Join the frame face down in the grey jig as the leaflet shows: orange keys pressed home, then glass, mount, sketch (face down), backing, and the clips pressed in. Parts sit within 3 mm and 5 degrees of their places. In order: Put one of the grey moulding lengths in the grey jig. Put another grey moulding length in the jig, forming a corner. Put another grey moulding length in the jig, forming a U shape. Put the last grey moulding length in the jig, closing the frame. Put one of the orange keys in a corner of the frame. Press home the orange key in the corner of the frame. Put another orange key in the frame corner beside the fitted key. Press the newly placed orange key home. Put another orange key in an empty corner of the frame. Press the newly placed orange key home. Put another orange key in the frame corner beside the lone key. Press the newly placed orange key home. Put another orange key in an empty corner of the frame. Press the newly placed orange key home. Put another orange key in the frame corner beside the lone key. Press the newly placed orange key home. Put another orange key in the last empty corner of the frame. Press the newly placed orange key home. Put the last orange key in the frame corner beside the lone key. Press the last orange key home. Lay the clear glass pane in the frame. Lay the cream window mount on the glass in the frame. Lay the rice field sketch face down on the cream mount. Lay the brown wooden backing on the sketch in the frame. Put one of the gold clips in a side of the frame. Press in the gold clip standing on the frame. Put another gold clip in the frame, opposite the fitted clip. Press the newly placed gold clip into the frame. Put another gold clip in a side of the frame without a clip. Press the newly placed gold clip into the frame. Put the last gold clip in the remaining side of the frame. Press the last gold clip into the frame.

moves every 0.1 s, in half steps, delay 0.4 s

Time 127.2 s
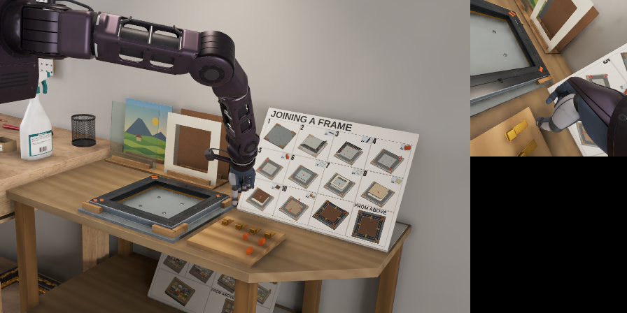C517 R510632582499600490512510599018t512518605i512561605m506537562r491534556l482533550e491535528

R535510406507536496500
R524518434503526497500
R513514467
hold
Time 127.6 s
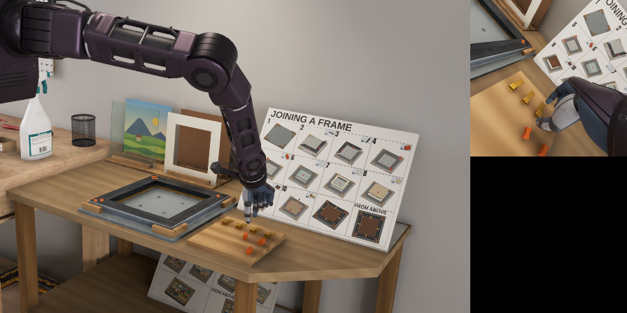C517 R520632559499600497542503591018t512518605i512561605m506537562r491534556l482533550e491534508

R500500500
hold
hold
hold
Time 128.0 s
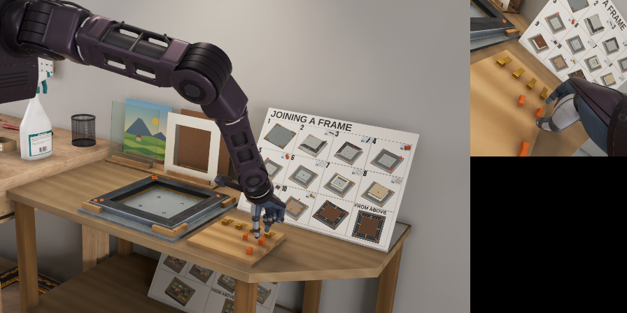C517 R525635547500600500555500584018t512518605i512561605m506537562r491534556l482533550e488538497

hold
hold
R495496506
hold
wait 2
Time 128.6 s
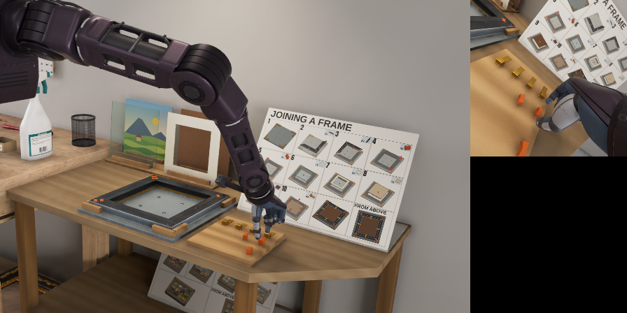C517 R525635547500600500555500584018t512518605i512561605m506537562r491534556l482533550e488538496

R497508505502498499500t500505500i500495500
R497518503502496499500
R496522499t500505500i500495500
R496516501t500505500i500495500m499500501
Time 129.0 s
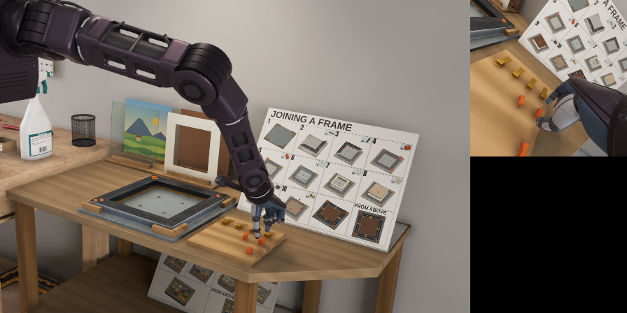C517 R525635547500600500555500584018t512518605i512561605m506537562r491534556l482533550e488538497

R497510503t500504500i500495500
Rt500504500i501495500
R498498501t500505500i501495500
Rt500502499i500498499
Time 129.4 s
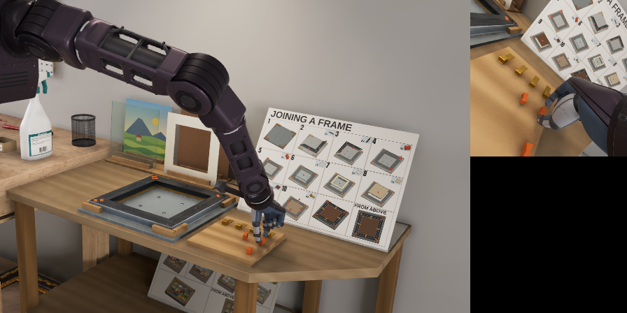C517 R525639547500600500553500585011t513523605i513556605m506537562r491534556l482533550e487542496

Rt501506498i501494498m500500499r500500499
Rt501510496i501490496m500500497r500500497l501500498
Rt501511496i502489496
Rm500500497
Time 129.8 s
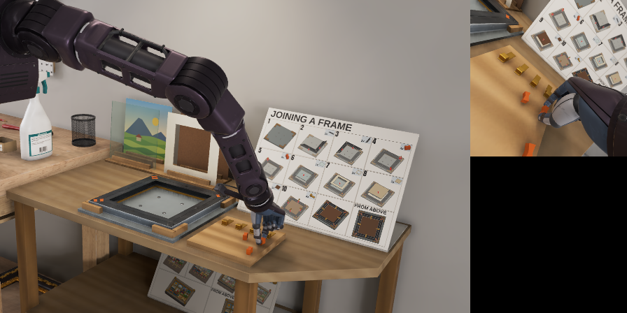C517 R525640548500600500553500585005t513526605i513552606m505537563r491534556l482533550e486544496

Rm500500497r500500498l500500498
Rr500500498
Rm500500497r500500498l500500498
R495486506
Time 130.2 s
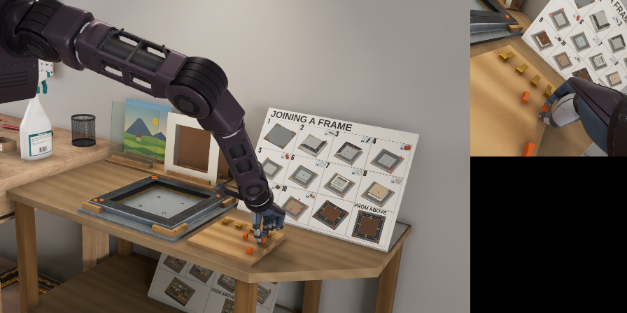C517 R525640547500600500553500585002t513529603i514549605m505537560r492534553l482533548e486544496

R495466510500498500500t502509498m500500498r500500498l500501498
R493450512500496500500m500500498r500500498
R485456534498488501500
R472472573498476501500m500500498r500501498l500501498
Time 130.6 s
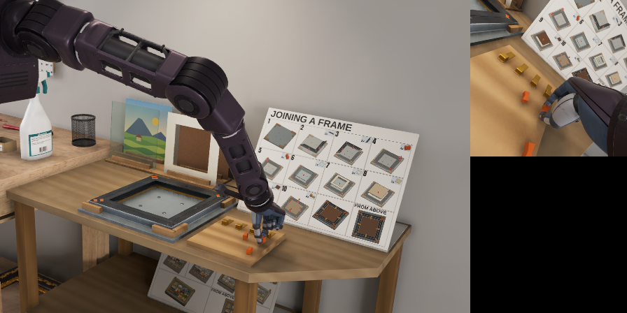C517 R525640547500600500553500585002t513529603i514549605m505537557r492533551l482533546e486544496

R460488610500464500500
R454496626500458500500
R453498631500456500500
R453496631500456500500
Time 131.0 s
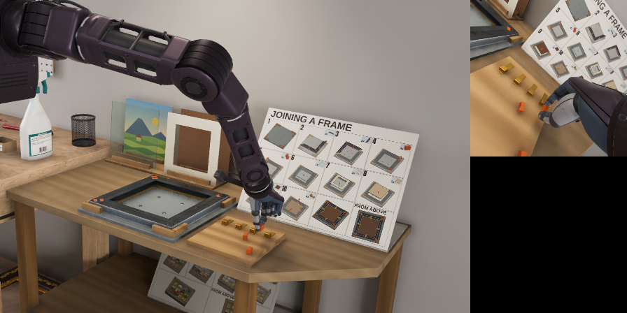C517 R523632552500600500549500587002t513529604i514549605m505537554r492533549l482534544e488537497

R450498627500456500500m500501499r500501499
R451498629500456500500e489540589
R453498629500456500500
R454500626500458500500
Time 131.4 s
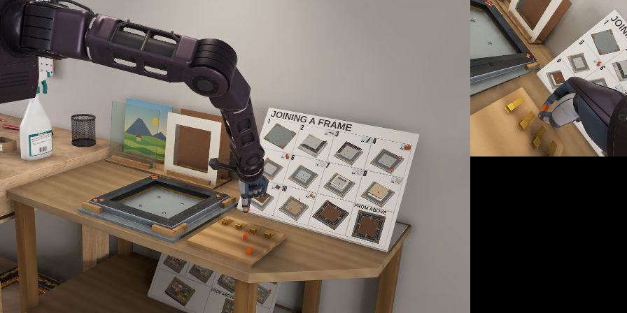C517 R515631576500600500522500597002t514529604i514549605m505537553r492534548l482535543e491537512

R458504606502464499500
R471516571502476499500
R485518534
hold
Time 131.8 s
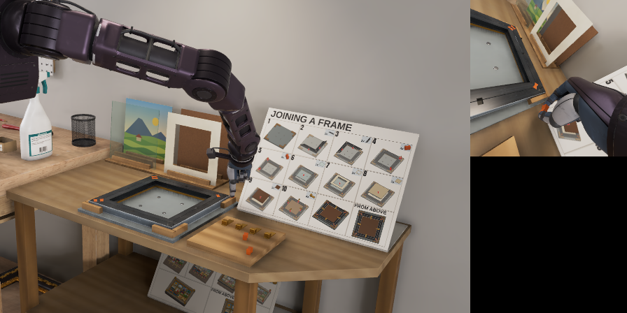C517 R506631601500600500492500600002t514529604i514549605m505538553r492535547l482535542e489544530

hold
R498498499
hold
hold
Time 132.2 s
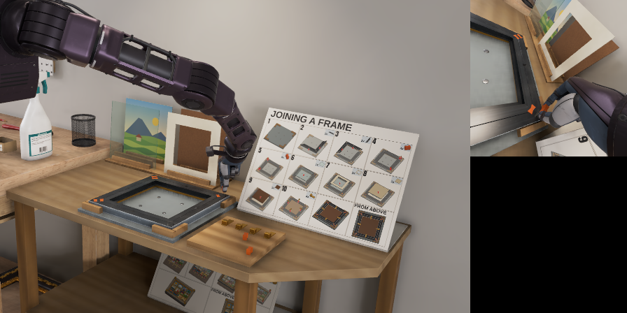C517 R502634614500600500478500598002t514529604i514549605m505538552r492535547l482535542e483552544

R498498501500498500500
R498500499
R497504497
R497508497
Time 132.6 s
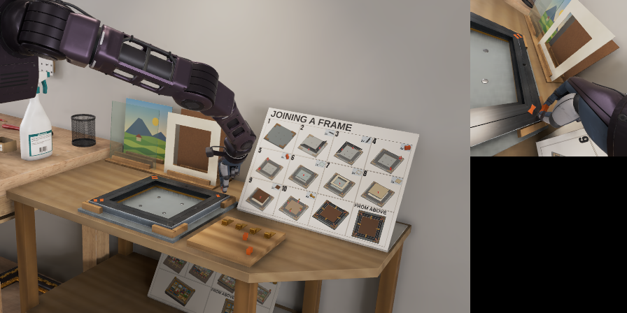C517 R502634614500600500478500598002t514528604i514549605m505538552r492535547l482535542e483553545

R497508497
R498508499
R498506499
R496504499
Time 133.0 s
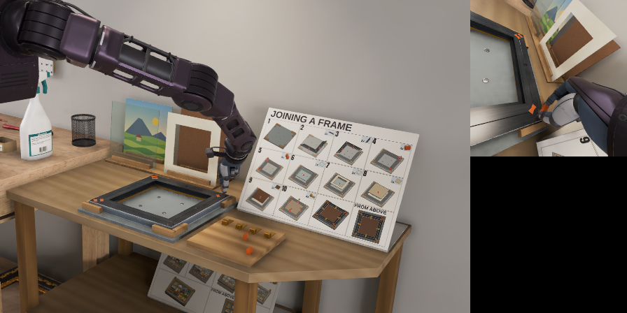C517 R502635614500600500477500597002t514528604i514549605m505538552r492535547l482535542e482553545

hold
hold
R498500499
hold
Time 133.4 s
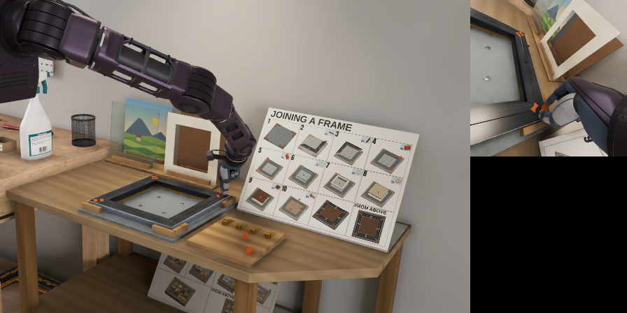C517 R502637614500600500477500597003t514528604i514549605m505538552r492535547l482535542e481555545

Rt501508498i501492498r500501500
Rt500503499i500497499
Rt500499500i500501500r500499500
R498500501t500497500i500502500r500499500
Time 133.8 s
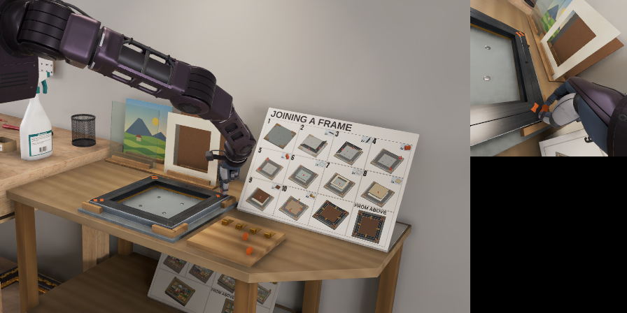C517 R501637614500600500477500597003t513528604i514550605m505538552r492535547l482535542e481555545

Rt500495500i500504500
Rt500491500i500508500m500498503r500500503l500499503
Ri499507500m500497505r500499503l500499502
Rt499496500m500499507r500499506l501498505
Rl500499502
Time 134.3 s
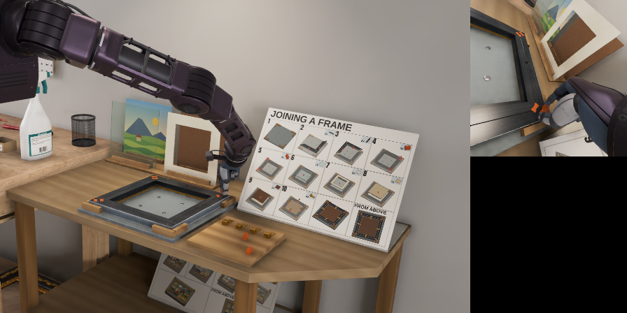C517 R501637614500600500477500597007t513526605i514553605m505538552r492535547l482535542e481555545

Rm500501504r500500502
Rm500500502r500500502l500500501
R498496499m500500502
R497494497498500499500r500500502l501500503
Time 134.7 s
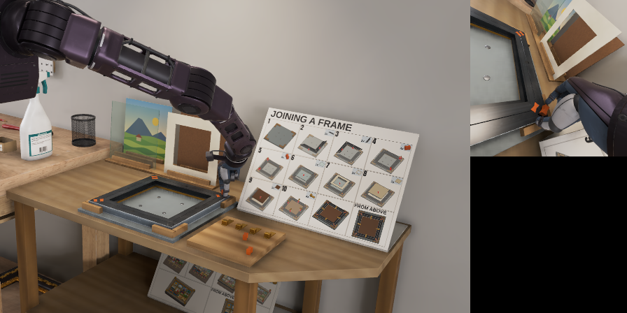C517 R502637614500600500477500597017t513518605i513560605m505536557r492534551l482534545e481555546

R500486492491500497500
R504480484482500495500
R504486478475500495500
R504498478475500495500
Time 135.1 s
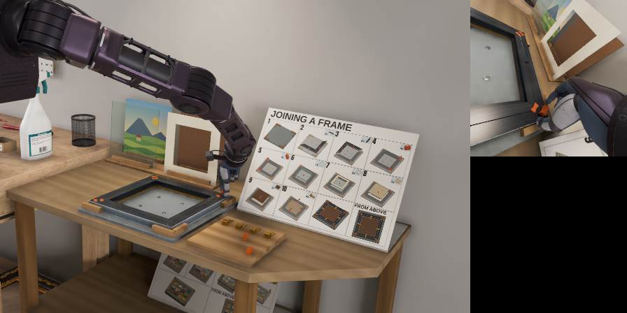C517 R502637614500600500477500597018t512518605i513561605m505536561r492534554l482533548e481555545

R502512485484500496500
R500518494
R497522497
R498524499
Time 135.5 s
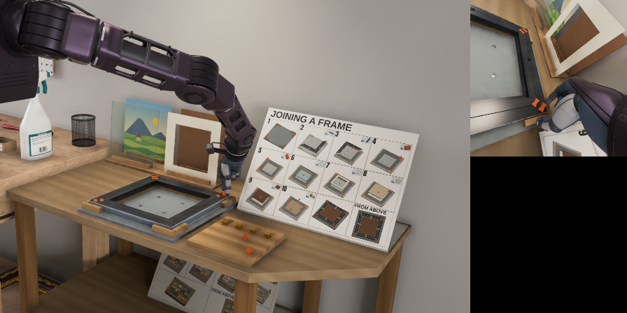C517 R503635610503599488478512597018t512518605i513561605m505536562r492534555l482533550e483549547

R499524496
R500518494i499503501
R500500492i499505502
R500484492i499506502
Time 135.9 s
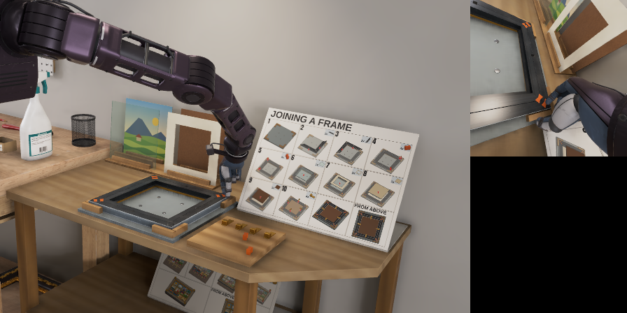C517 R503637610504599484478516596017t512518605i513559605m505536562r492534555l482533550e482550549

R499482496i500505501
Ri500501500
Ri500499500
R496496499i500498500
